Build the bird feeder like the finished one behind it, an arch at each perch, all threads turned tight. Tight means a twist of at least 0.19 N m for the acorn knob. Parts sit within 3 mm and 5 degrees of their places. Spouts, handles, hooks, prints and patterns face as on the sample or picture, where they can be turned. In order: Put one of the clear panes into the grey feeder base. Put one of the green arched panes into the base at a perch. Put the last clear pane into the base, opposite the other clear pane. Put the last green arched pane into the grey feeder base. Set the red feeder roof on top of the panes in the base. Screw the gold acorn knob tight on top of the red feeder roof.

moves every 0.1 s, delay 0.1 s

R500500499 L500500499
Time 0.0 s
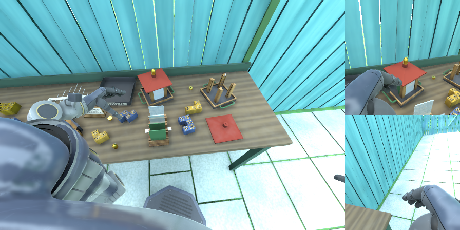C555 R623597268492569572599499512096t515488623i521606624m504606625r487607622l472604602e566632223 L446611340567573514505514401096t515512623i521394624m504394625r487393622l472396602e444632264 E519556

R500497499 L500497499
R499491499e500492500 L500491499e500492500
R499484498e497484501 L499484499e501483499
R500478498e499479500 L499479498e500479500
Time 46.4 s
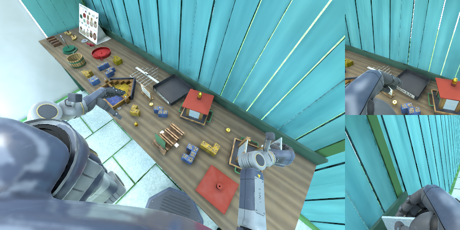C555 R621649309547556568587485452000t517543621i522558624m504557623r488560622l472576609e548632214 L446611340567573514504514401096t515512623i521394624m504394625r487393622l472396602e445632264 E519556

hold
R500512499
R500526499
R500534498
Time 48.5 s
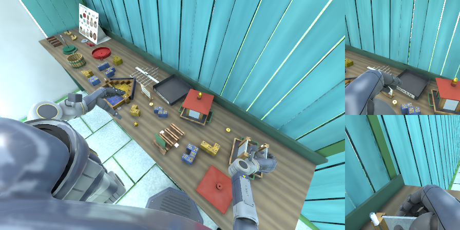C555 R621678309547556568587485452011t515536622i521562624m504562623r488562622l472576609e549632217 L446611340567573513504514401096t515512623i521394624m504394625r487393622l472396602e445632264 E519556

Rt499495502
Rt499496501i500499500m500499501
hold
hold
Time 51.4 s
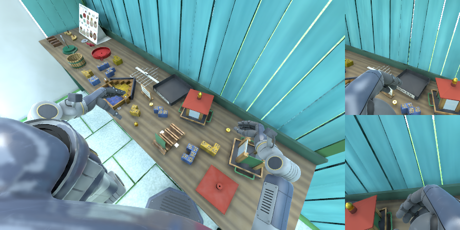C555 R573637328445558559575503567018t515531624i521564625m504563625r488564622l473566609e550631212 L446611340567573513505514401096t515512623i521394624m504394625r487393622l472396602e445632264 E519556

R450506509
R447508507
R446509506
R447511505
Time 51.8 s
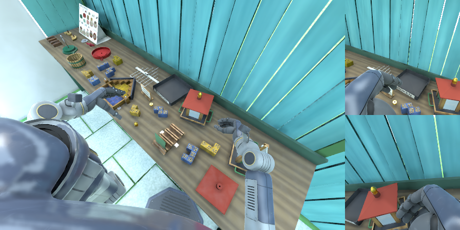C555 R551640332439558555569505572018t515531624i521564625m504563625r488564622l473566609e553631210 L446611340567573514505514401096t515512623i521394624m504394625r487393622l472396602e445632264 E519556

R447513504500500500500
R448514502
R448515500
R448515499
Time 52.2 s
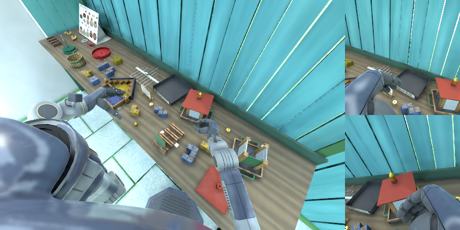C555 R527646335439558554569504572018t515531624i521564625m504563625r488564622l473566609e555631211 L446611340567573513505514401096t515512623i521394624m504394625r487393622l472396602e445632264 E519556

R449517498
R450518497
R450519496
R452521495
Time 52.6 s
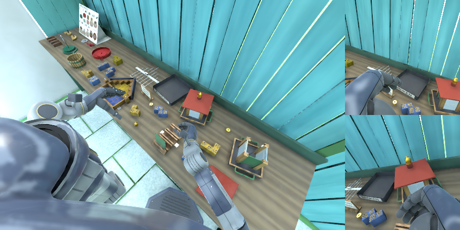C555 R504654334439558554569504572018t515531624i521564625m504563625r488564622l473566609e556633220 L446611340567573514505514401096t515512623i521394624m504394625r487393622l472396602e445632264 E519556

R454524494
R464523495
R480519497
R492513497
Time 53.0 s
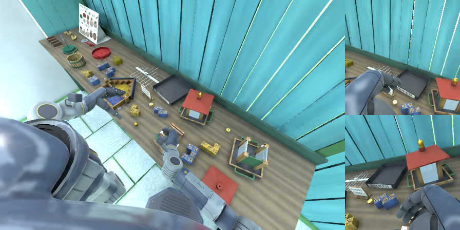C555 R485664333439558555569504572018t515531624i521564625m504563625r488564622l473566609e554633232 L446611340567573513505514401096t515512623i521394624m504394625r487393622l472396602e445632264 E519556

hold
R500500498
hold
hold
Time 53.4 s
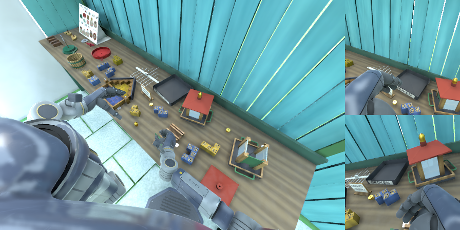C555 R482668332439558555569504572018t515531624i521564625m504563625r488564622l473566609e553633234 L446611340567573514505514401096t515512623i521394624m504394625r487393622l472396602e445632264 E519556

R501506499t500501500r500498500l500498500
R501513499t500506499i500498500m500499500
R501519499499500500500t500501500i501500500m500500501
R501522499t500504499i500498500m500499500
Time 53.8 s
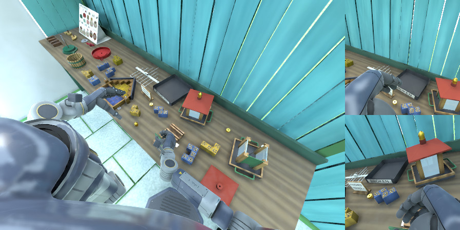C555 R482671332439558555569504572016t515532624i521563625m504563625r488563622l472564609e553633234 L446611340567573513505514401096t515512623i521394624m504394625r487393622l472396602e445632264 E519556

R501518499t500499500i500500501
R501511498t500504499i500498499m500498499
R501505498t500499501i500499500m500499500
Rt500498501
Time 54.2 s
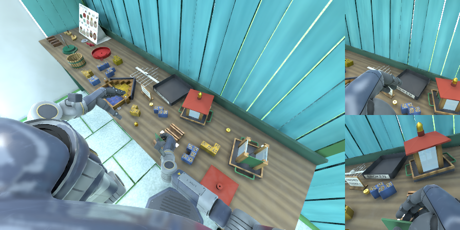C555 R482678332439558554569505572013t515534623i521562625m504562625r488562622l472564609e552632235 L446611340567573513505514401096t515512623i521394624m504394625r487393622l472396602e445632264 E519556

hold
hold
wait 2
Rt501510498i500495499m500495498r500498500l500505500
R500499499t502512496i501495498
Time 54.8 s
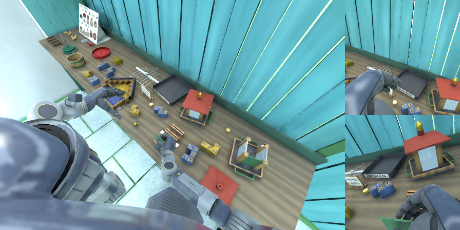C555 R482679332439558554569505572013t515533624i521561625m504561625r488562622l472564609e552632235 L446611340567573513505514401096t515512623i521394624m504394625r487393622l472396602e445632264 E519556

Rt502512496i500495498m500495498l500505500
Rt502511495i500495498m500495497l500505500
Rt501512495l500505500
Rt501512495i500495498l500505500
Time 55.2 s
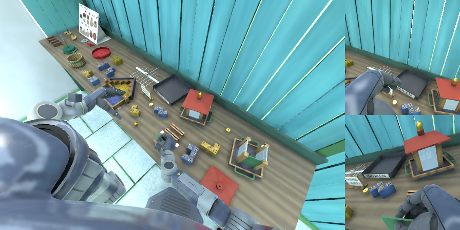C555 R482679332439558554569505572000t517542622i521557624m504557623r488560622l472571609e552632235 L446611340567573513505514401096t515512623i521394624m504394625r487393622l472396602e445632264 E519556

Rl500505500
hold
R501499499500500501500t501511495
hold
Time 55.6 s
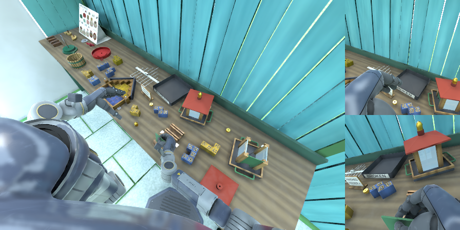C555 R482679332439558554569505572000t517543621i522557624m504557623r488560622l472576609e552632235 L446611340567573513505514401096t515512623i521394624m504394625r487393622l472396602e445632264 E519556

hold
hold
R500492499
R503483500
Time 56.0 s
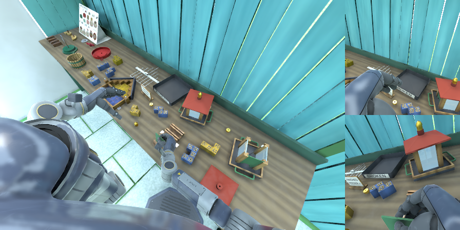C555 R482678332439558554569506572000t517543621i522558624m504557623r488560622l472577609e552632235 L446611340567573513505514401096t515512623i521394624m504394625r487393622l472396602e445632264 E519556

R515476506501499500500
R528473513
R539475518501498499500
R545480521502497499500
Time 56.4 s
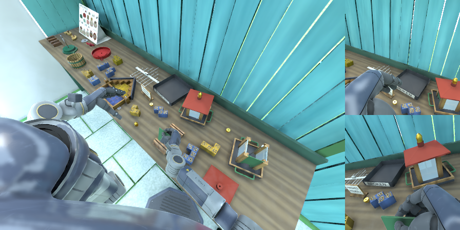C555 R491668337438558554568505573000t517544621i522558624m504557623r488560622l472577609e554633231 L446611340567573513504514401096t515512623i521394624m504394625r487393622l472396602e445632264 E519556

R549482521502497499500
R550483520502497499500
R551484518502497498500
R551485515502497498500
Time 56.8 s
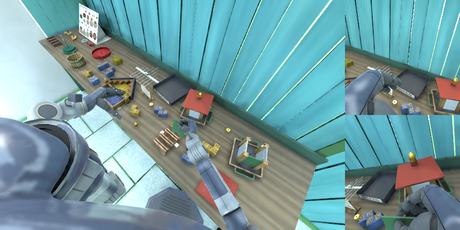C555 R512661346437557552565502576000t517544621i522558624m504557623r488560622l472577609e555633226 L446611340567573513504514401096t515512623i521394624m504394625r487393622l472396602e445632264 E519556

R552485512502497499500
R553485510502497499500
R554486506502497498500
R553487502502497498500
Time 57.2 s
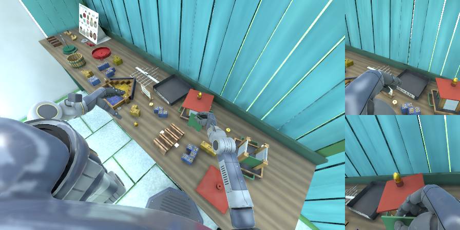C555 R536654352436557551562499579000t517544621i522558624m504557623r488560622l472577609e554633226 L446611340567573514505514401096t515512623i521394624m504394625r487393622l472396602e445632264 E519556

R553486499502496499500
R553486496502496499500
R553487491502497498500
R553488488502497498500
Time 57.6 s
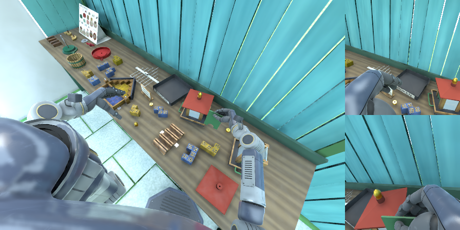C555 R559648351434557549558496582000t517544621i522558624m504557623r488560622l472577609e555633230 L446611340567573513504514401096t515512623i521394624m504394625r487393622l472396602e445632264 E519556

R552489485502497499500
R552490482502497499500
R551491478501497499500
R550491476501497499500
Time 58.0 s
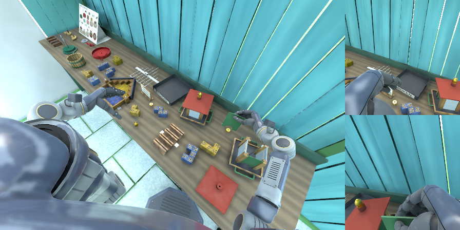C555 R583644344433557548554492584000t517544621i522558624m504557623r488560622l472577609e558632234 L446611340567573514504514401096t515512623i521394624m504394625r487393622l472396602e445632264 E519556

R549492474502497499500
R548494472502497498500
R546496470501497498500
R542499471501497499500
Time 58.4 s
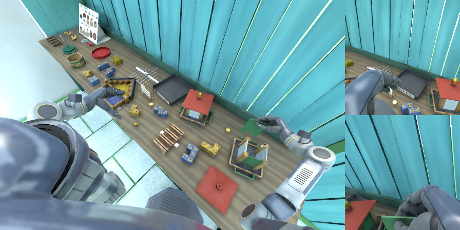C555 R604641332432557546550489586000t517544621i522558624m504557623r488560622l472577609e565631240 L446611340567573514504514401096t515512623i521394624m504394625r487393622l472396602e445632264 E519556

R529504479
R516508488
R506505495
hold
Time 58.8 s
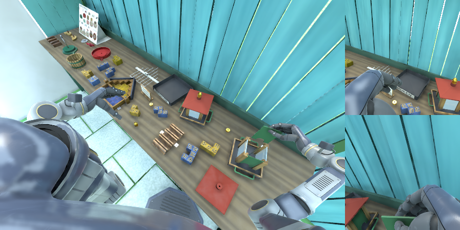C555 R615643324431557546548488587000t517544621i522558624m504557623r488560622l472577609e571629242 L446611340567573514504514401096t515512623i521394624m504394625r487393622l472396602e444632264 E519556

hold
R499500499
R499501499
R499504499501500499500
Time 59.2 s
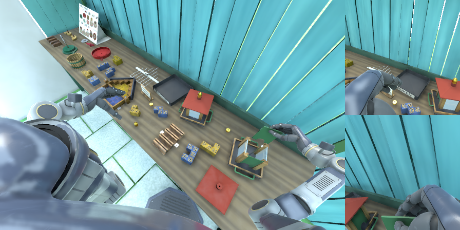C555 R615643324432557545548488587000t517544621i522558624m504557623r488560622l472577609e572629242 L446611340567573514504514401096t515512623i521394624m504394625r487393622l472396602e445632264 E519556

R498507498502501499500
R497507498502502499500
R497505498502501499500
R499503498
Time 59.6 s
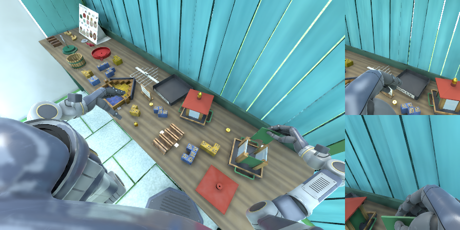C555 R615646324433557548549485586000t517544621i522558624m504557623r488560622l472577609e570629241 L446611340567573514504514401096t515512623i521394624m504394625r487393622l472396602e444632264 E519556

R500501499
hold
hold
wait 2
R499498499
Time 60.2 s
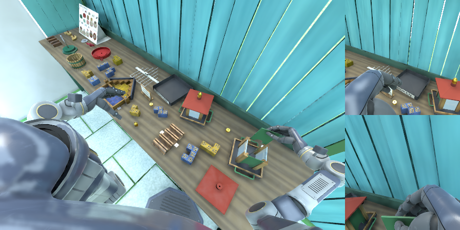C555 R615647324433557548549485586000t517544621i522558624m504557623r488560622l472577609e570630241 L446611340567573514504514401096t515512623i521394624m504394625r487393622l472396602e444632264 E519556

hold
hold
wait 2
R500500499500501500500
hold
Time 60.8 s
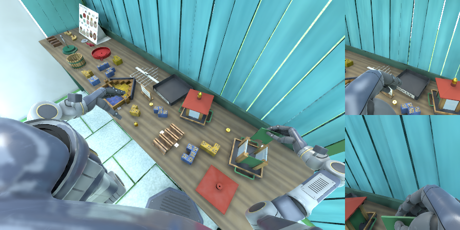C555 R614647324433557548549485586000t517544621i522558624m504557623r488560622l472577609e570630241 L446611340567573514504514401096t515512623i521394624m504394625r487393622l472396602e444632264 E519556

R499501499
R499502499
R499502499
R500503499
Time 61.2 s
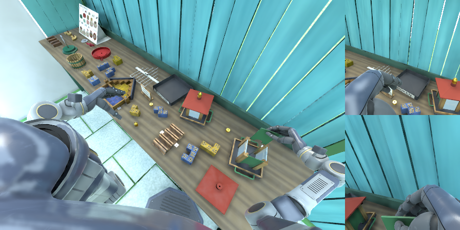C555 R614647324434557549550485586000t517544621i522558624m504557623r488560622l472577609e569630241 L446611340567573514504514401096t515512623i521394624m504394625r487393622l472396602e445632264 E519556

R500505499
R500503498
hold
hold
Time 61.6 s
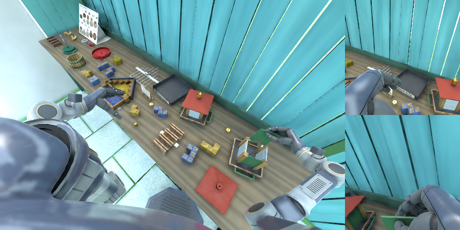C555 R614649324434557549549485586000t517544621i522558624m504557623r488560622l472577609e569630241 L446611340567573514504514401096t515512623i521394624m504394625r487393622l472396602e444632264 E519556

hold
R499512499
R499526500
R500534500
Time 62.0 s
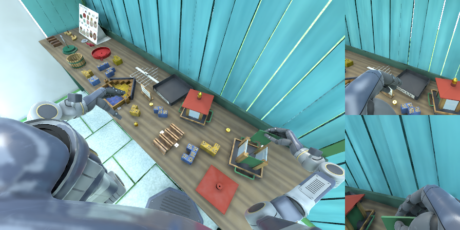C555 R614653324434557549549485586000t517544621i522558624m504557623r488560622l472577609e569630240 L446611340567573514504514401096t515512623i521394624m504394625r487393622l472396602e445632264 E519556

R500537499
R500537498
R500534499
R500527499
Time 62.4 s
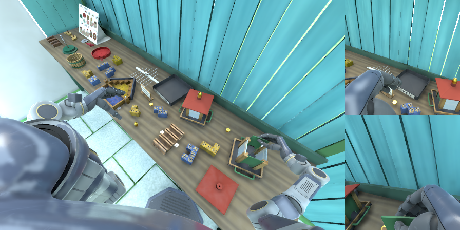C555 R614669324433557549549485586000t517544621i522558624m504557623r488560622l472577609e571629242 L446611340567573514504514401096t515512623i521394624m504394625r487393622l472396602e444632264 E519556

R499519499
R499512499
R500507499
hold
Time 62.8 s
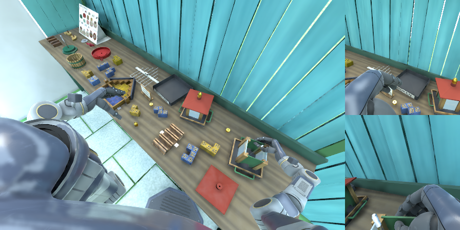C555 R614677324433557549549485586000t517544621i522558624m504557623r488560622l472577609e573628243 L446611340567573514504514401096t515512623i521394624m504394625r487393622l472396602e444632264 E519556

hold
R499500499
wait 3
Rt498495500i500502500m500503500r500502500
Rt499495500i499502500
Rt499495500i499503500m501503500
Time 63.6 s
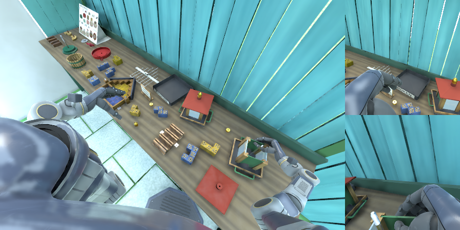C555 R615678324434557549549485586000t517543621i522559624m504558623r488561622l472577609e574628243 L446611340567573514504514401096t515512623i521394624m504394625r487393622l472396602e445632264 E519556

Rt499496501m500503500
Rt499495502i500503501m500503501
Rt498495502i500501501m500502501
Rt498494502i500500501m500500501
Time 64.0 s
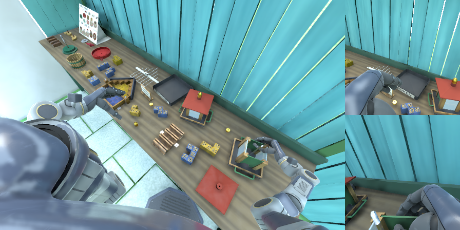C555 R614678324434557549549485586010t515537622i521562624m504562623r488562622l472577609e574628243 L446611340567573514504514401096t515512623i521394624m504394625r487393622l472396602e444632264 E519556

Rt499495502
Rt499496501m500499501
hold
Rm500500501
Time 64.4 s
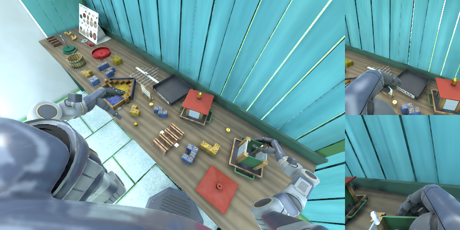C555 R614678324434557549549485586017t513530624i521562625m504562625r488562622l472577609e574628243 L446611340567573514504514401096t515512623i521394624m504394625r487393622l472396602e444632264 E519556

Rt500499500
R500498499
R500491499
R499482499
R498468499500498500500
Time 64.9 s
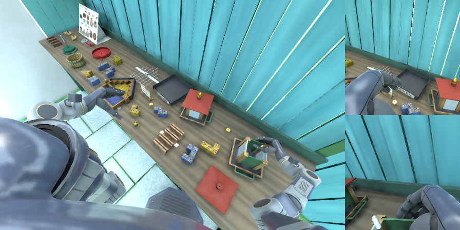C555 R615675324434557549550485585018t513529624i521562625m504562625r488562622l472577609e573628243 L446611340567573514504514401096t515512623i521394624m504394625r487393622l472396602e444632264 E519556

R497456499499495500500
R494450498498492500500
R489450497497489500500
R480455495497487500500
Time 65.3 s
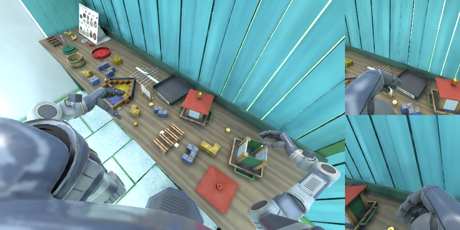C555 R612656324430558541542487590018t513529624i521562625m504562625r488562622l472577609e571629242 L446611340567573514504514401096t515512623i521394624m504394625r487393622l472396602e445632264 E519556

R470462491497487500500
R461476486497487501500
R455490482497487501500
R455503478497486501500
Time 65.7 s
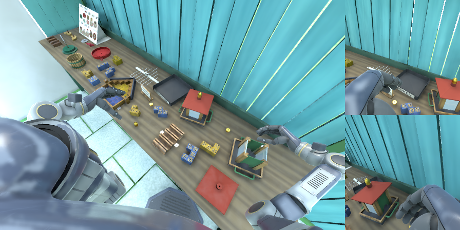C555 R598643318424560524523492597018t513529624i521562625m504562625r488562622l472577609e570629241 L446611340567573513504514401096t515512623i521394624m504394625r487393622l472396602e444632264 E519556

R458513475497487500500
R462520473497487500500
R466525471497487501500
R471528469497487501500
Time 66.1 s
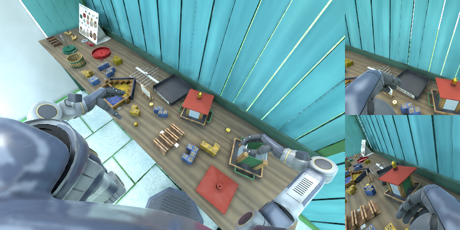C555 R580649307421561505503496600018t513529624i521562625m504562625r488562622l472577609e561632235 L446611340567573514504514401096t515512623i521394624m504394625r487393622l472396602e445632264 E519556

R474530467497488500500
R477531466498492500500
R480532465
R483534464
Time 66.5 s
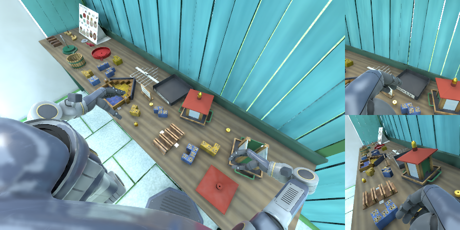C555 R568663292421560491489500599018t513529624i521562625m504562625r488562622l472577609e553633228 L446611340567573513504514401096t515512623i521394624m504394625r487393622l472396602e445632264 E519556

R485535465
R487536467
R490536471
R494529481
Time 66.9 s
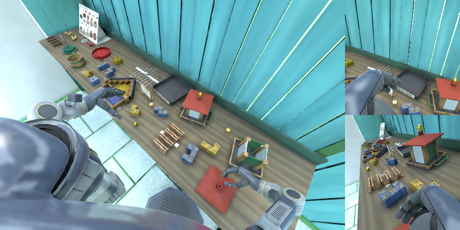C555 R562679277420560492489500599018t513529624i521562625m504562625r488562622l472577609e544632221 L446611340567573514505514401096t515512623i521394624m504394625r487393622l472396602e445632264 E519556

R498519491
R500509497
R500503499
R500500499
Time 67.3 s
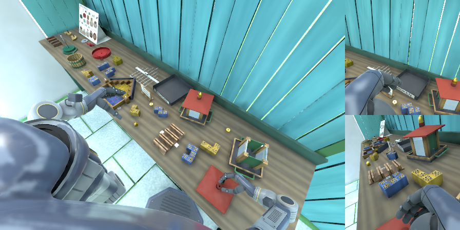C555 R561686274420560491489500599018t513529624i521562625m504562625r488562622l472577609e543632221 L446611340567573513504514401096t515512623i521394624m504394625r487393622l472396602e445632264 E519556

hold
Ri500501500
Rt500496501i500507502m500497498r500500499
Rt500484502i498520503m501486486r501490493l501494499
Rt501470502i496534501m502480467r502480475l504475490
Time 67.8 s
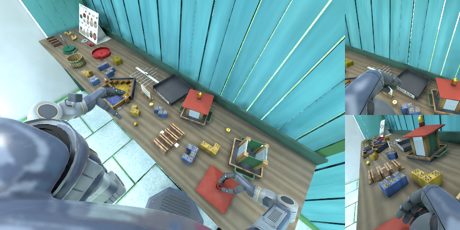C555 R561686274421560491489500599019t513529624i521564626m504561625r488562622l472577609e543632221 L446611340567573514504514401096t515512623i521394624m504394625r487393622l472396602e445632264 E519556

Rt502466498i496534497m501488459r502478456l507462469
Rt502475497i496523496m501497467r502489455l505472458
Rt501486497i497511497m501501482r500499474l502488462
Rm501500492r500502488l500499480
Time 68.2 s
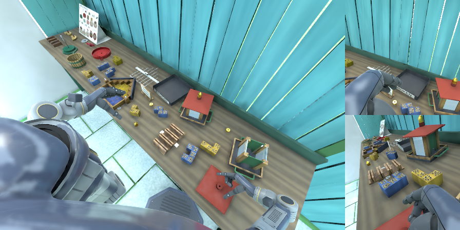C555 R561686274421560491489500599064t515494625i517602625m506544582r490538578l479539580e543632221 L446611340567573513504514401096t515512623i521394624m504394625r487393622l472396602e445632264 E519556

Rm500499497
R500501499t500504501i500497501r500500497l501500498
R500506499t500513501i500488501
R500512499t500516501i500484501
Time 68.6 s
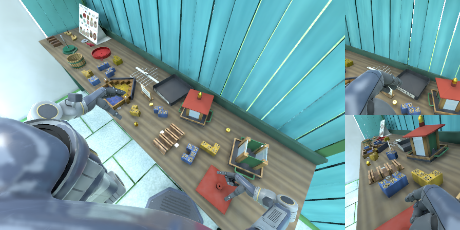C555 R561686274421560491489500599070t515489623i515605624m506544575r490540567l479538560e543632221 L446611340567573513504514401096t515512623i521394624m504394625r487393622l472396602e445632264 E519556

R500519499t500512500i500487500
R501522499t500511500i500488500
R500518498t500513500i500487500
R500512499t500514500i500487500
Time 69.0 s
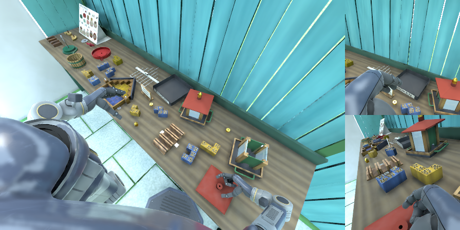C555 R561694274420560491489500599045t515506624i515587625m506543575r490540566l479539560e546633223 L446611340567573513504514401096t515512623i521394624m504394625r487393622l472396602e445632264 E519556

R500506499t500511500i500488500
Rt500509500i500488500
Rt500508500i500489500
Rt500509500i501488500
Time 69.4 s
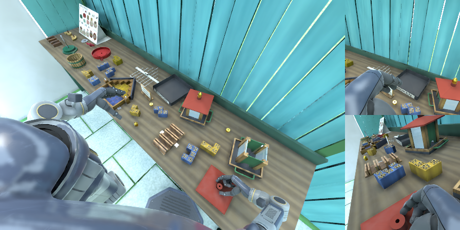C555 R561697274420560491489500599022t515520625i515571625m506543574r490540566l479539560e547633224 L446611340567573514504514401096t515512623i521394624m504394625r487393622l472396602e445632264 E519556

Rt500510500i501490500
Rt500506500i500499500
Rt500505498i500495498m500500499r500500499l500500499
R501500499t501510497i502489496m500500497r500500497l500500497
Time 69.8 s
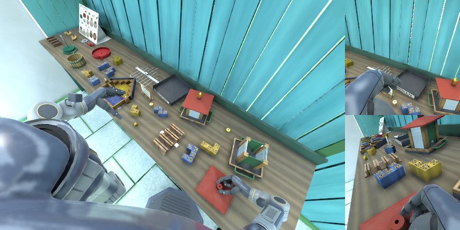C555 R561697274421560491489500599013t515526625i515565626m506543574r490540566l479539560e547633224 L446611340567573513504514401096t515512623i521394624m504394625r487393622l472396602e445632264 E519556

Rt501513496i502484495l501500497
R500500499m500500497r500500497
Rt501515496i502484495m500500497r500500497l501501497
Rm500500497
